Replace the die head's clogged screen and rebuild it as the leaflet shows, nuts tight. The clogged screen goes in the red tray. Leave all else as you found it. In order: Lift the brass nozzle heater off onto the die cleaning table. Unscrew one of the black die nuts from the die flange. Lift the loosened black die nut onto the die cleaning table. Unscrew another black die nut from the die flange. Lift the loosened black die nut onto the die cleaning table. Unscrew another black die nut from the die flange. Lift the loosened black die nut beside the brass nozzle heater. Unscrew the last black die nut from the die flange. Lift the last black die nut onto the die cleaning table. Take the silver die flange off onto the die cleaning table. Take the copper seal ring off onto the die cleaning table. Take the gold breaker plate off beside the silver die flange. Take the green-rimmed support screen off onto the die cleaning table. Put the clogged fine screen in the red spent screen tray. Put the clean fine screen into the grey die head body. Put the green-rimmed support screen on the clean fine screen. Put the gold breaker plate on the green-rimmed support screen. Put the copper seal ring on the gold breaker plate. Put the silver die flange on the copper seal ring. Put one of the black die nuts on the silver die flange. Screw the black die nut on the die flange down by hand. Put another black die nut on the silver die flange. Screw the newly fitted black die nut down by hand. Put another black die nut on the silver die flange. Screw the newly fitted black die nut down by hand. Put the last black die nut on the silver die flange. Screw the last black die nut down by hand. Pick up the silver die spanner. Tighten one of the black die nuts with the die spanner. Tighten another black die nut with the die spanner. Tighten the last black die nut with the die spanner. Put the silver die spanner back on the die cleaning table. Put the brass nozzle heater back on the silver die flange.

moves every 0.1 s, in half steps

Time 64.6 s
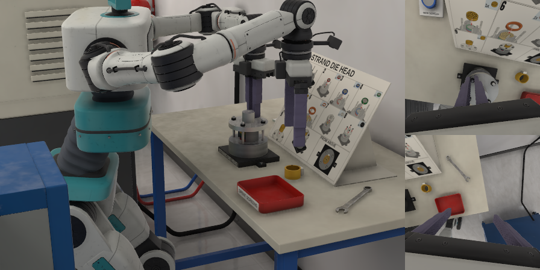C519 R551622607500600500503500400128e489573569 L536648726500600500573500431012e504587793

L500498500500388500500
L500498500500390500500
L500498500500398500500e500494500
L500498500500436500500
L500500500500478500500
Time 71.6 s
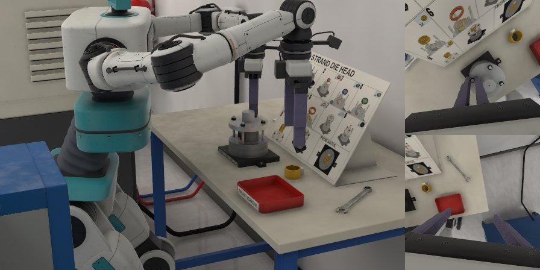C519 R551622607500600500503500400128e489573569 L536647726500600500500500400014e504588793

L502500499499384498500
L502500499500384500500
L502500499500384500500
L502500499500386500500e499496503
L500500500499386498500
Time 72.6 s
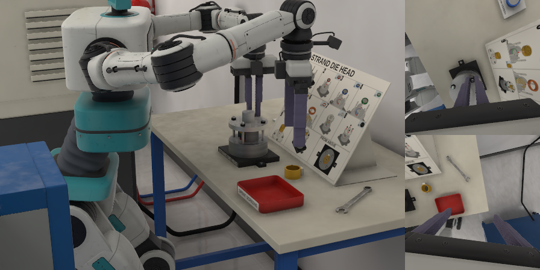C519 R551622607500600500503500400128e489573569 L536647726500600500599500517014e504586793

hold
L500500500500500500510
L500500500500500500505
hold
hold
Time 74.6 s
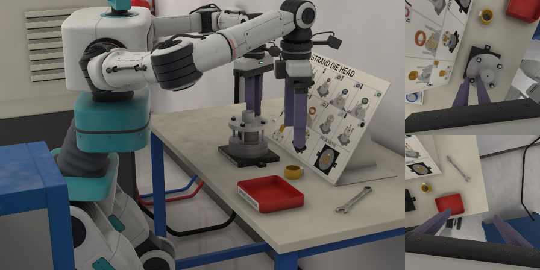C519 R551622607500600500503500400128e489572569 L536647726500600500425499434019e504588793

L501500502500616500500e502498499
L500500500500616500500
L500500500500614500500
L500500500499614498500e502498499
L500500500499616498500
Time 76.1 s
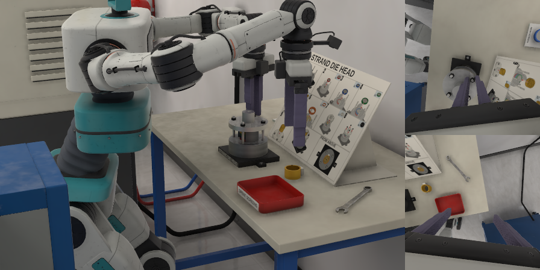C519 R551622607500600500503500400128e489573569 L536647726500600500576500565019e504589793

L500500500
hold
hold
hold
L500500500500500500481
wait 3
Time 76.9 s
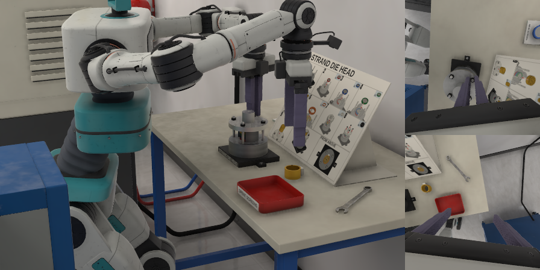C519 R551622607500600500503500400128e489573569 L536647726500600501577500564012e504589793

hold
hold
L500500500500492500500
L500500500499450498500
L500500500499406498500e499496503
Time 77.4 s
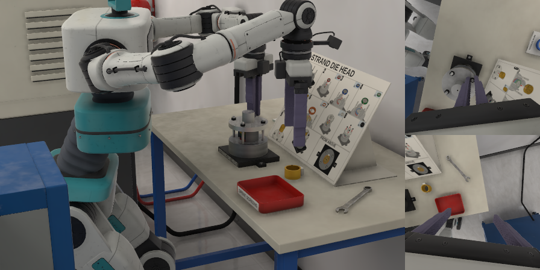C519 R551622607500600500503500400128e489573569 L536647726500600500558500582012e504589793

L500500500498388501500
L500500500498386501500
L500500500500386500500
L500500500500384500500e501494502
L500500500500384500500
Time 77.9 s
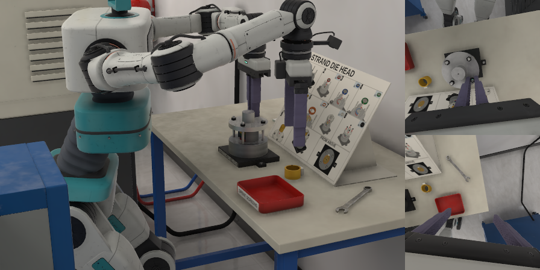C519 R551622607500600500503500400128e489573569 L536647726500600500453500588012e504589793

L500500500500384500500
L500500500500384500500
L500500500500386500500e503496497
L500500500501386502500
L500500500500384500500
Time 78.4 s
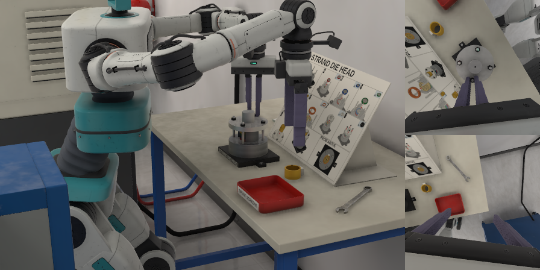C519 R551622607500600500503500400128e489572569 L536647726500600500400500498012e504588793

L500500500500384500500e502498499
L500500500500384500500
L500500500500384500500
L500500500500384500500e501496502
L500500500500384500500
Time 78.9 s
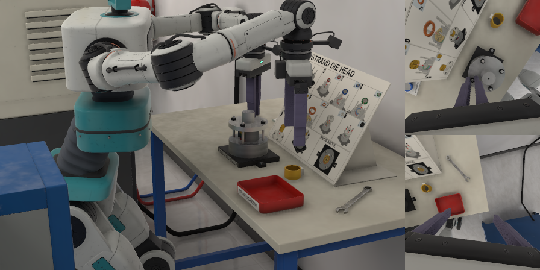C519 R551622607500600500503500400128e489572569 L536647726500600500457500410012e504588793

L500500500500386500500
Re501500502 L500500500498386501500e498496501
L500500500498384501500
L500500500500384500500
L500500500500384500500
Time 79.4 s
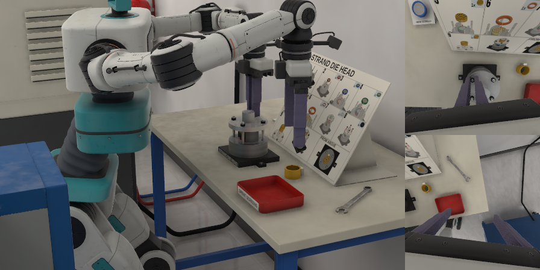C519 R551622607500600500503500400128e489572569 L536647726500600500562500421012e504587793

L500500500500384500500e500496500
Re502506499 L500500500500384500500
L500500500500384500500
L500500500500394500500e500496500
L500500500500434500500
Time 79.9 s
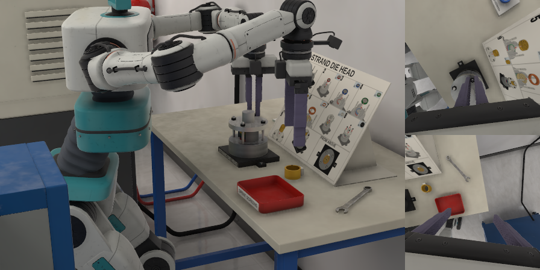C519 R551622607500600500503500400128e489573569 L536647726500600500599500512012e504587793

hold
L500500500500496500500
hold
hold
L500500500500500500510
L500500500500500500507
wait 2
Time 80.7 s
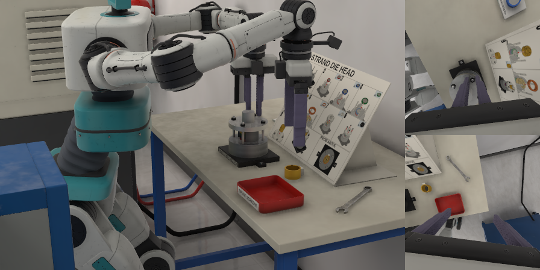C519 R551622607500600500503500400128e489572569 L536647726500600500599500517022e504586793

L500500500500510500500
L500500500500550500500
L500500500500592500500
L500500500500612500500
Re501500502 L500500500500616500500e500498500
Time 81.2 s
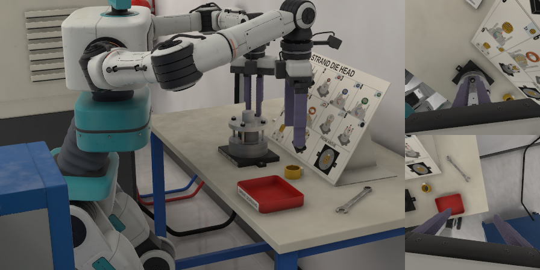C519 R551622607500600500503500400128e489572569 L536647726500600500591500459019e504587793

L500500500500616500500
L500500500500614500500
L500500500500614500500
L500500500500616500500e500500500
L500500500500616500500
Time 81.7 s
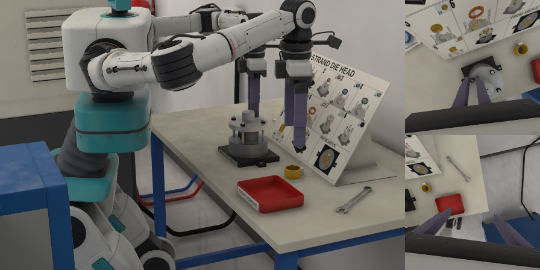C519 R551622607500600500503500400128e489572569 L536647726500600500504500400019e504588793

L500500500500616500500
L501500502500616500500e502500499
L501500502500616500500
L500500500500614500500
L500500500502614499500e503500497
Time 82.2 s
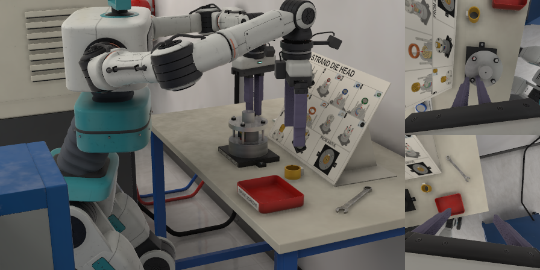C519 R551622607500600500503500400128e489572569 L536647726499600500412499452019e504588793

L500500500502616499500
L500500500500616500500e501496502
L502500499498616501500
L500500500500616500500
L500500500499616498500
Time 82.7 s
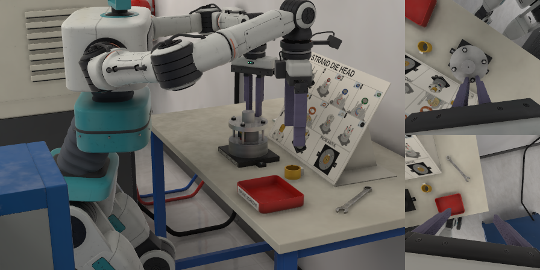C519 R551622607500600500503500400128e489572569 L536647726500600500418499557019e504588793

L500500500499616498500
L500500500500614500500e501496502
L500500500500614500500
L500500500500616500500
L500500500500616500500
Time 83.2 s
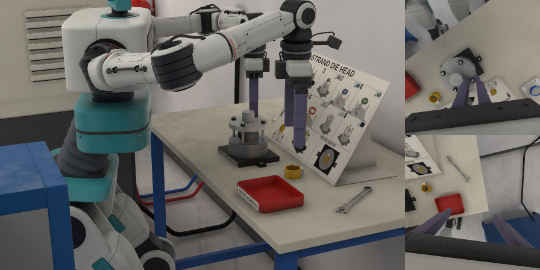C519 R551622607500600500503500400128e489573569 L536647726500600500514500599019e504589793

L500500500500616500500e500498500
L500500500500608500500
L500500500500566500500
L500500500500522500500
hold
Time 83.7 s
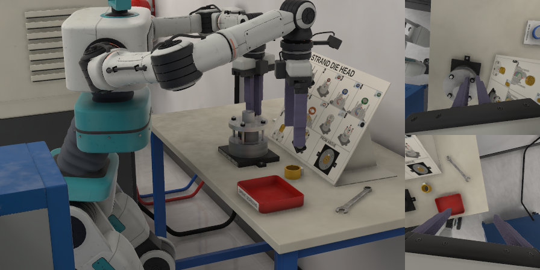C519 R551622607500600500503500400128e489572569 L536647726500600500577500563019e504589793

hold
L500500500500498500481
hold
L500500500500500500500
hold
L500500500500492500500
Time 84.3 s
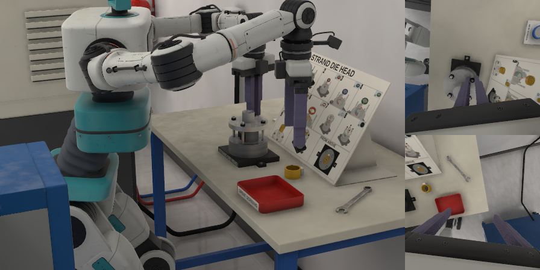C519 R551622607500600500503500400128e489572569 L536647726500600500577500564014e504589793

L500500500500452500500
L500500500500408500500
L500500500500388500500e501494502
L500500500500384500500
L500500500500384500500
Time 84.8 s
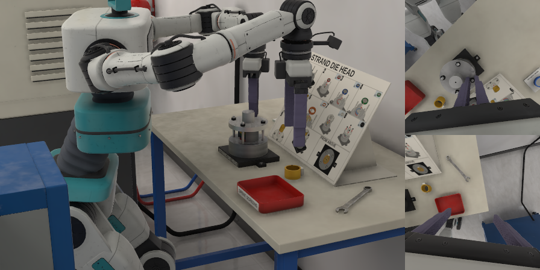C519 R551622607500600500503500400128e489573569 L536647726500600500507500600014e504588793

L500500500500384500500
L500500500500384500500e501496502
L500500500500384500500
L500500500500386500500
L500500500500386500500
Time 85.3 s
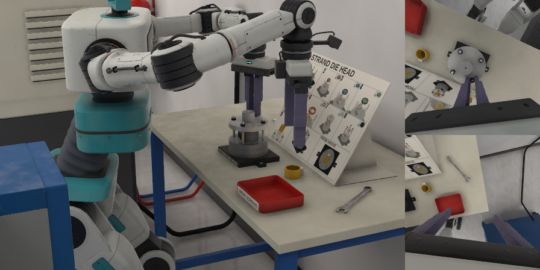C519 R551622607500600500503500400128e489572569 L536647726500600500414500551014e504588793

L500500500500384500500e501496502
L500500500500384500500
L500500500500384500500
L500500500500384500500e502498499
L500500500500384500500
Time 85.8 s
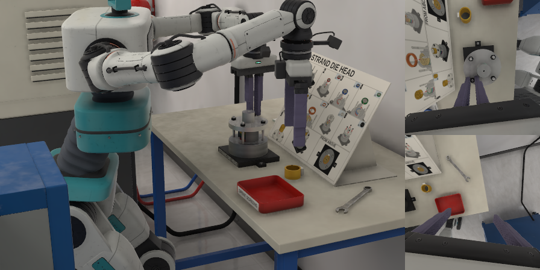C519 R551622607500600500503500400128e489572569 L536647726500600500416500446014e504588793

L500500500500384500500
Re500502500 L500500500500386500500e500494500
L500500500500386500500
L500500500500384500500
L500500500500384500500
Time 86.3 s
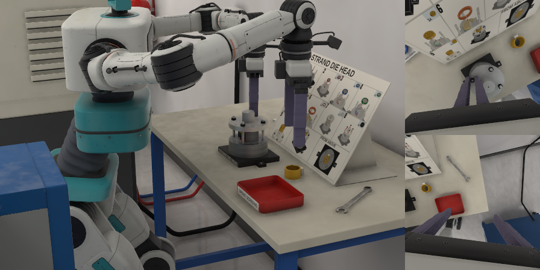C519 R551622607500600500503500400128e489573569 L536647726500600500511500401014e504587793

L500500500500384500500e500496500
L500500500500384500500
L500500500500384500500
Re501500502 L500500500500384500500e500494500
Re503508501 L500500500500386500500
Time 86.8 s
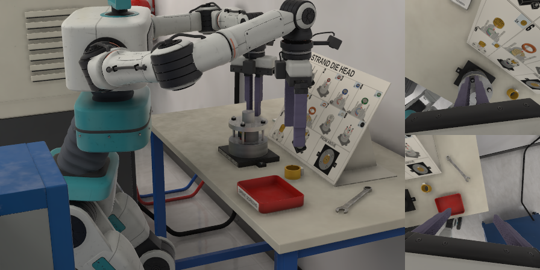C519 R551622607500600500503500400128e489572569 L536647726500600500594500466014e504587793

L500500500500394500500
L500500500500434500500
L500500500500476500500
hold
hold
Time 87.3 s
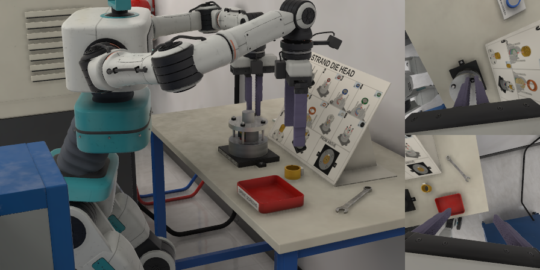C519 R551622607500600500503500400128e489573569 L536647726500600500599500517014e504586793

L500500500500500500510
L500500500500500500505
hold
hold
L500500500500508500500
L500500500500548500500
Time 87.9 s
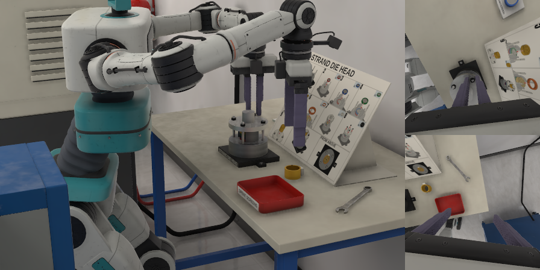C519 R551622607500600500503500400128e489573569 L536647726500600500600500510019e504586793

L500500500500590500500
L500500500500608500500e500500500
L500500500500612500500
L500500500500612500500
L500502500501612502500
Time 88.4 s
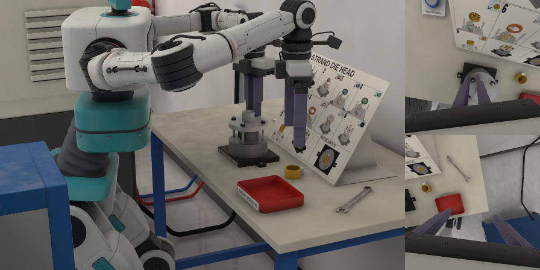C519 R551622607500600500503500400128e489573569 L536647726500600500559500419019e504587793

Re501500502 L500500500500612500500e501496497
L500500500500612500500
L500498500500612500500
L500500500500612500500
L500500500500612500500e500500500
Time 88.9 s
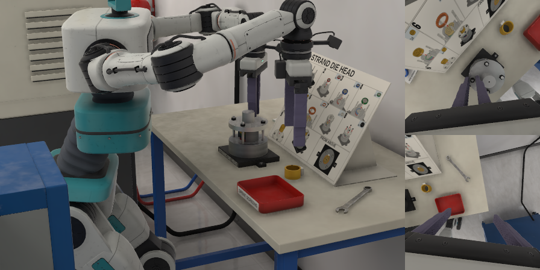C519 R551622607500600500503500400128e489573569 L536647726500600500457500410019e504588793

L500500500500612500500
L500500500502610499500
L500500500502610499500
L500500500500612500500e501498502
L500500500498612501500
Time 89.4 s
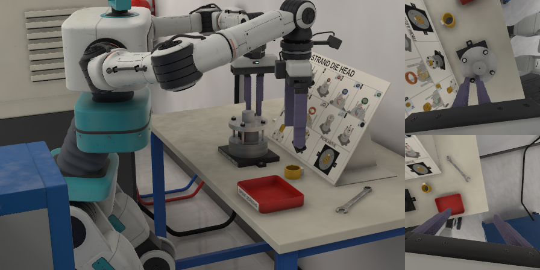C519 R551622607500600500503500400128e489573569 L536647726500600500400500494019e504588793

L500500500499612498500
L500500500499612498500
L500500500500612500500e501498502
L500500500500612500500
L502500499500612500500
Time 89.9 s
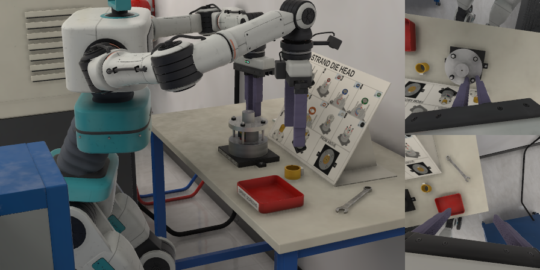C519 R551622607500600500503500400128e489573569 L536647726500600500447500585019e504588793

L500500500500604500500
L500500500500564500500
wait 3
L500500500500500500481
hold
hold
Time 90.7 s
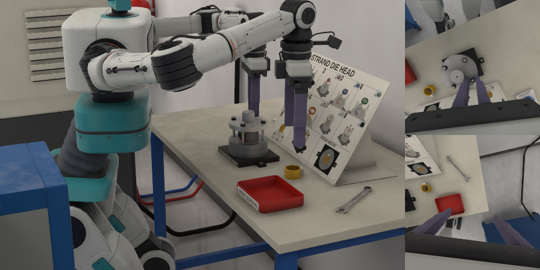C519 R551622607500600500503500400128e489573569 L536647726500600500484500599019e504589793

hold
hold
hold
L500500500500474500500e499492504
L500500500500430500500
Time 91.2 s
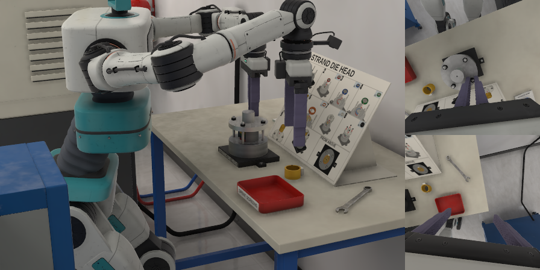C519 R551622607500600500503500400128e489573569 L536647726500600500476500597012e504588793

L500500500500400500500
L500500500500392500500
L500500500500390500500e501498502
L500500500500390500500
L500500500500390500500
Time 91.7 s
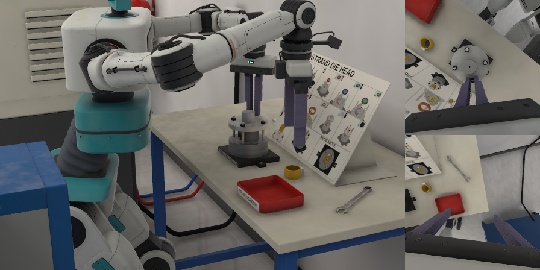C519 R551622607500600500503500400128e489573569 L536647726500600500405500531012e504588793

L500500500500390500500e502496499
L500500500500390500500
L500500500500390500500
L500500500500390500500e502496499
L500500500500390500500
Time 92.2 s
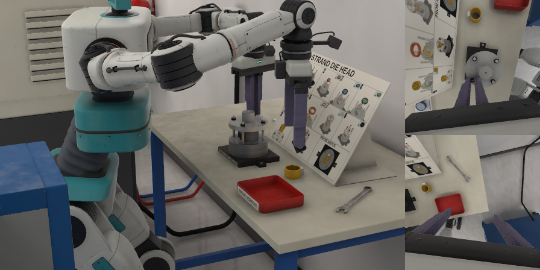C519 R551622607500600500503500400128e489572569 L536647726500600500426500432012e504588793

L500500500500390500500
Re501500502 L500500500501388502500e500496500
L500500500500388500500
L500500500500390500500
L500500500500390500500
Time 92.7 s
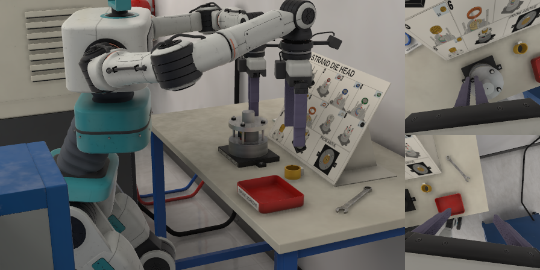C519 R551622607500600500503500400128e489572569 L536646726500600500523500403012e504587793

L500500500500390500500e499496503
Re502506499 L500500500500390500500
L500500500500390500500
L500498500500416500500
Re500502500 L500494500500460500500e499492503
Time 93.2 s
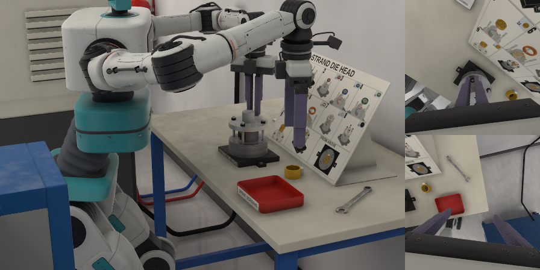C519 R551622607500600500503500400128e489573569 L536646726500600500594500465012e504587793

L500494500
hold
hold
L500482500
L499466498499502498500
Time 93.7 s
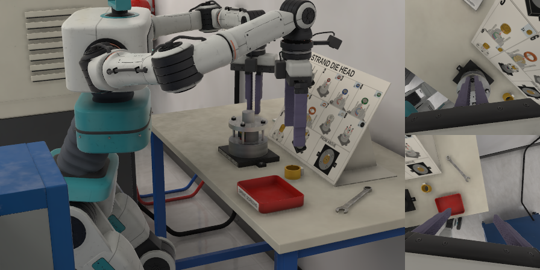C519 R551622607500600500503500400128e489573569 L536644726500600500595500469012e504585793

L499460496500512500500
L495460491500526500500
L485468467500546500500
L473478437500566500500
L465490413501580502500
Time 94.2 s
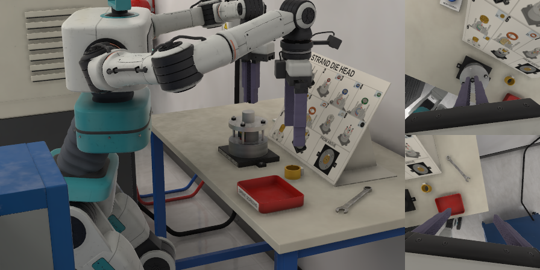C519 R551622607500600500503500400128e489573569 L532635718500600500579500438012e507581787

L457498396501588502500e536492423
L455504389500594500500
L456512392497596499500
L460532406498600501500
L466550423498602501500
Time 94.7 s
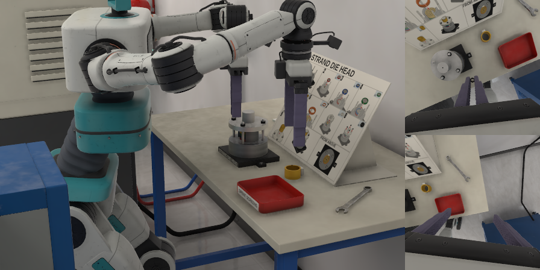C519 R551622607500600500503500400128e489573569 L521638690500600501499501400012e515582763

L477574442498602501500e508540455
L486592463498602501500e503544470
L492606482498598501500
L498610494497590499500
L499592498497572499500
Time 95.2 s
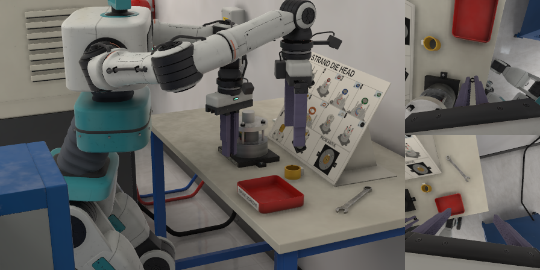C519 R551622607500600500503500400128e489573569 L517664680499600500419500442012e516596755

L500568500499552498500
L500544500499530498500
L500524500500512500500
L501510502
hold
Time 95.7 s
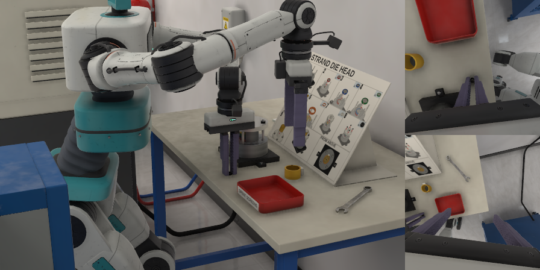C519 R551622607500600500503500400128e489573569 L517675680500600500406500465012e515601755

hold
L500502500500500500510
L500502500500500500507
hold
hold
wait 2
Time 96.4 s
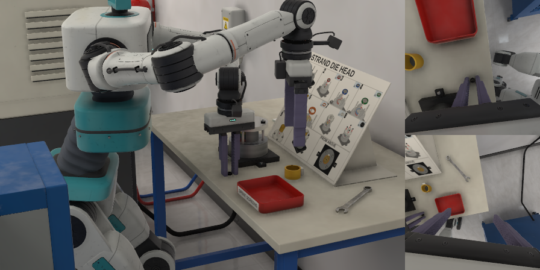C519 R551622607500600500503500400128e489573569 L517675680500600500406500465019e515601755

L500490500500502500500
L500476500500508500500
L500454500500526500500
L500434500500554500500
L501416502500576500500e505448503
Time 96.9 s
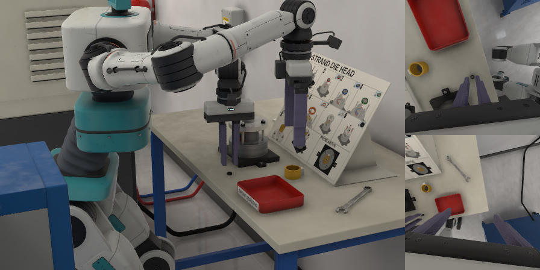C519 R551622607500600500503500400128e489573569 L517665680500600500401500486019e516596756

L499404504500590500500e504438501
L502404512502598499500
L504412524502600499500
L504428539500600500500
L505444553501602502500
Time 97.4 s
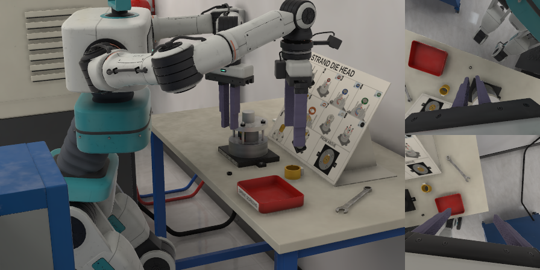C519 R551622607500600500503500400128e489573569 L517641686501600500429501571019e516583761

L508460569501602502500
L509478585500600500500
L512492599502600499500e470490594
L512496606502598499500e459482600
L509506592500592500500e460500583
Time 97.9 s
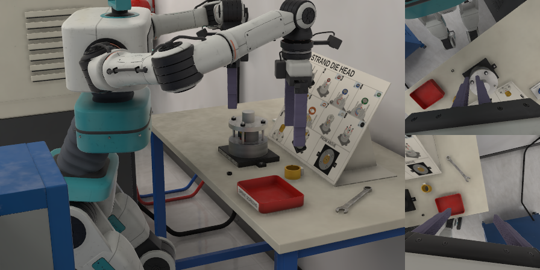C519 R551622607500600500503500400128e489573569 L520635710501600500517500599019e509581783

L507524565501584502500
L504538537503562501500
L501544515502534499500
L499544504500514500500
L500538500500504500500
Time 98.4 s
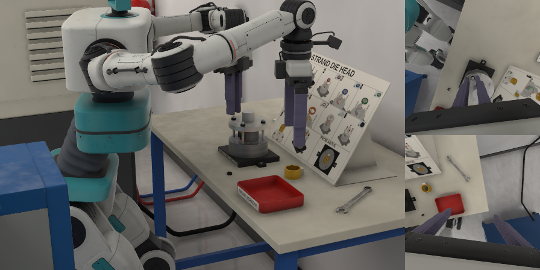C519 R551622607500600500503500400128e489573569 L521644720500600499561500579019e504588793

L500528500
hold
L500502500
hold
hold
L500500500500500500481
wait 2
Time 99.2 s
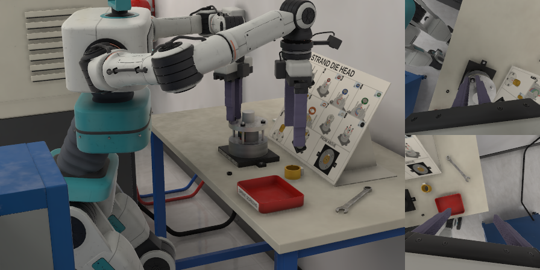C519 R551622607500600500503500400128e489573569 L521648720500600500561500579019e504589793

hold
hold
hold
L500500500500474500500
L500500500500426500500
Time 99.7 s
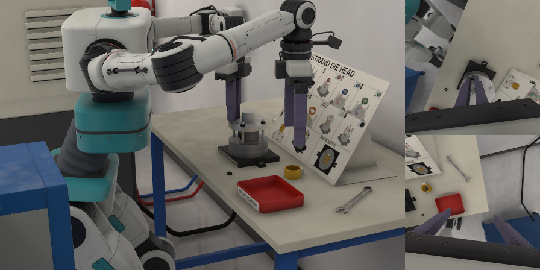C519 R551622607500600500503500400128e489573569 L521648720500600500548500588012e504589793

L500500500500394500500e501492497
L502500499500386500500
L502500499500384500500
L500500500500384500500
L500500500500384500500
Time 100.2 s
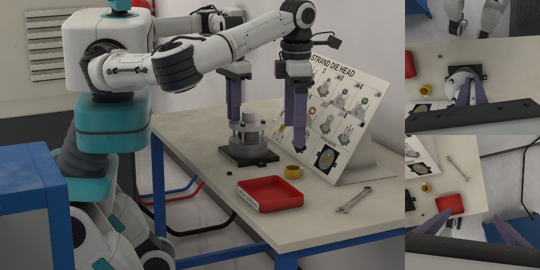C519 R551622607500600500503500400128e489573569 L521648720500600500444500583012e504589793

L500500500500384500500e502494499
L500500500500384500500
L500500500501382502500
L500500500501382502500e499494503
L500500500500384500500
